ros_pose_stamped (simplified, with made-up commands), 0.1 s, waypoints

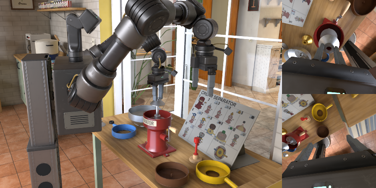R 486 -345 424, 0 0 -100, 0 -100 0, 110. L 436 20 285, 0 0 -100, -84 -54 0, 33. Base. Camera 28 -1229 678, 24 93 -28, 97 -25 0
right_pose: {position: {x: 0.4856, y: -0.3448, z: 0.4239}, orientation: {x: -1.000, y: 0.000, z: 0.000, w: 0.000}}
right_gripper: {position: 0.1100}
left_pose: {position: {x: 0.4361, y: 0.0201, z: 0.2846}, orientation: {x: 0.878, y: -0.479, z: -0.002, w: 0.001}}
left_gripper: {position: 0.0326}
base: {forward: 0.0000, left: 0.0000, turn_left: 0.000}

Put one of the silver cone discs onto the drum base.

right_pose: {position: {x: 0.4849, y: -0.3443, z: 0.4243}, orientation: {x: -1.000, y: 0.000, z: 0.000, w: 0.000}}
left_pose: {position: {x: 0.4352, y: 0.0209, z: 0.2764}, orientation: {x: 0.877, y: -0.480, z: -0.002, w: 0.001}}
left_gripper: {position: 0.0001}
